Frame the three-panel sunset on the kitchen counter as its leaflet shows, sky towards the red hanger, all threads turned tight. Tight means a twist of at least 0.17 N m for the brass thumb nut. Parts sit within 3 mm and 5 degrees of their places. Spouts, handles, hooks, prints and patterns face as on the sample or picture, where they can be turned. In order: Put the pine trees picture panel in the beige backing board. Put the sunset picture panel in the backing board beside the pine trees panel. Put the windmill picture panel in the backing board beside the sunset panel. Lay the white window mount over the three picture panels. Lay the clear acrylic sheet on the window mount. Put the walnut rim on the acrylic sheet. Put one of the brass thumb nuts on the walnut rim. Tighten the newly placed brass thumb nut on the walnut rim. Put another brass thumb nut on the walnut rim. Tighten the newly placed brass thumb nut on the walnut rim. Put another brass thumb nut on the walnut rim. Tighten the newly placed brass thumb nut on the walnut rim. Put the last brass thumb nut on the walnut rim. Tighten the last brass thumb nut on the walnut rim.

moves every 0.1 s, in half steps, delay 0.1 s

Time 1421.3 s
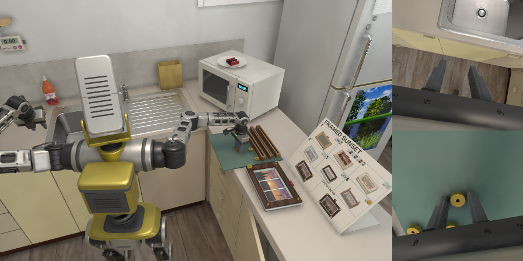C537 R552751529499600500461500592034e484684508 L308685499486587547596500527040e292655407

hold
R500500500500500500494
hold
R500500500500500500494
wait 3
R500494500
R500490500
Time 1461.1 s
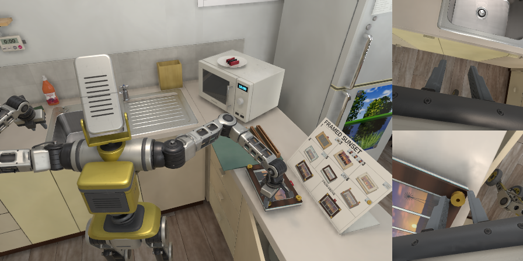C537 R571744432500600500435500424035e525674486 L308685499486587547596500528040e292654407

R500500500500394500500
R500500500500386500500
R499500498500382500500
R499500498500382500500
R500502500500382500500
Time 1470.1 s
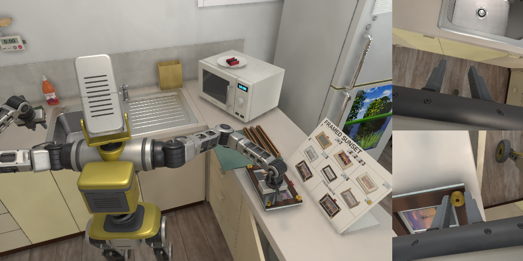C537 R571744432500600500403500476024e523688485 L308685499486587547596500527040e292654407

hold
hold
hold
R500500500500528500500
R500500500500558500500
R500500500500586500500
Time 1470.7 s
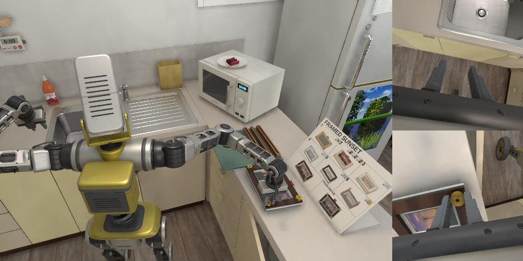C537 R571744432500600500401500489024e523688485 L308685499486587547596500527040e292654407

R500500500500606500500
R500500500500616500500
R500500500500618500500
R498500501500618500500
R498500501500618500500
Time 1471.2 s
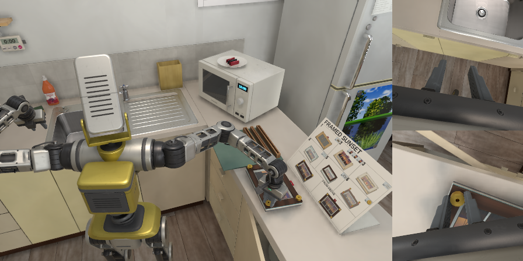C537 R571744432500600500437500578024e524684486 L308685499486587547596500527040e292654407

R498500501500616500500
R498500501500616500500
R498500501500618500500
R498500501500618500500
R498500501500618500500
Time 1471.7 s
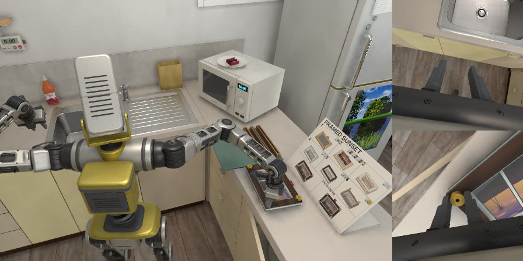C537 R571744431500600500541500591024e524681486 L308685499486587547596500527040e292654407

R501500502500618500500
R501500502500618500500
R501500502500618500500
R501500502500618500500
R501500502500618500500
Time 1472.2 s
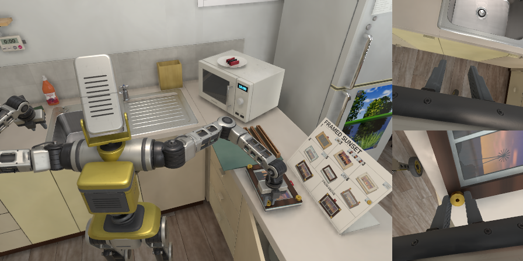C537 R571745431500600500600500505024e525678486 L308685499486587547596500527040e292654407

R501502502500616500500
R501502502500616500500
R501502502502618499500
R501502502502618499500
R503502501500618500500
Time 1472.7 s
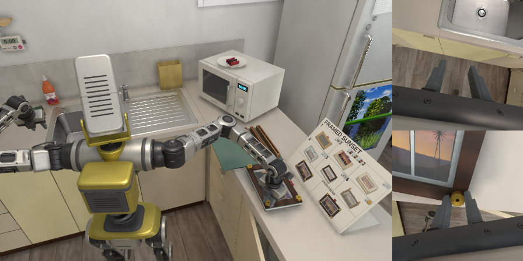C537 R571745431500600500550500413024e525676486 L308685499486587547596500527040e292654407

R503502501500618500500
R503502501502618499500
R503502501502614499500
R503502501500596500500
R503502501500572500500
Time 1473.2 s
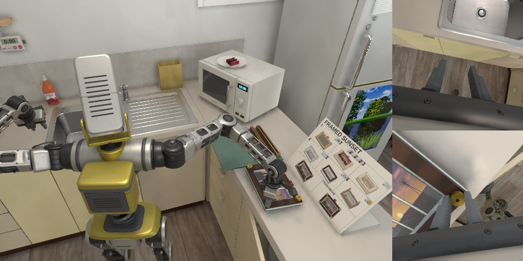C537 R571745432500600500448500414024e525675486 L308685499486587547596500528040e292654407

R502500499500540500500
R502500499500510500510
R502500499500478500500
R500500500500452500500
R500500500500426500500
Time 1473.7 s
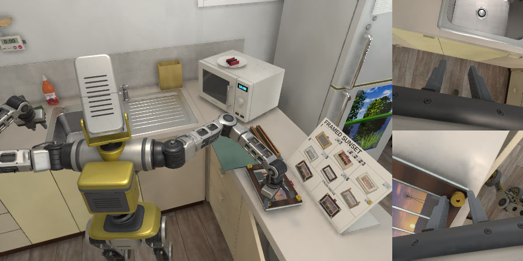C537 R571745432500600500437500422034e526674485 L308685499486587547596500528040e292654407

R500500500500406500500
R500500500500398500500
R500500500500398500500
R500500500500398500500
R500500500500402500494
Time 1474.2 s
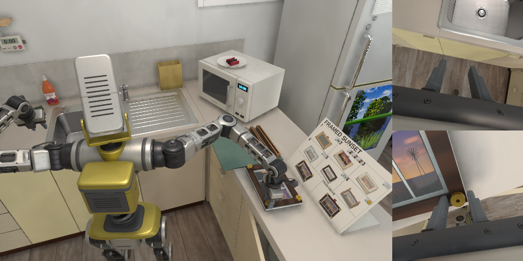C537 R571745432500600500520500402034e525676486 L308685499486587547596500527040e292654407

R500500500500418500500
R499500498500438500500
R499500498500466500494
R500500500500488500500
R500500500500498500494
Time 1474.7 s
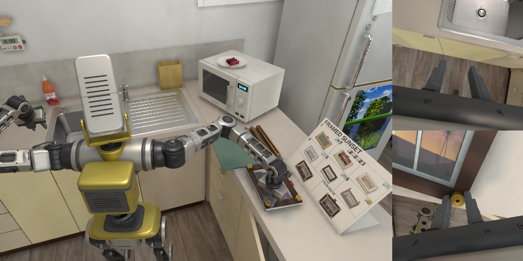C537 R571745432500600500570500429024e525677486 L308685499486587547596500527040e292654407

hold
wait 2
R500502500500528500500
R500504500500558500500
R500504500500584500500
R500506500500600500500
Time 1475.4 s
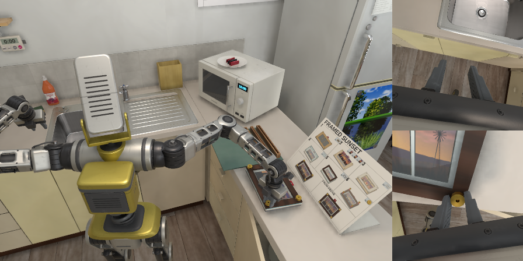C537 R571745432500600500554500416024e525676486 L308685499486587547596500527040e292654407

R500508500500594500500
R500508500500572500500
R500508500500540500500
hold
R500506500500504500500
